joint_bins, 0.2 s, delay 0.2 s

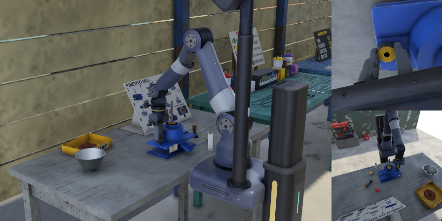R joints 3 36 97 0 48 -14, 476 -19 96, 0 0 -100, 21 -98 0, 27. Torso joints 520. Base. Camera -799 1441 817, 62 -73 -29, -77 -64 -1

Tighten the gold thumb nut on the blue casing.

128 128 128 128 128 217 0 128 128 128 128
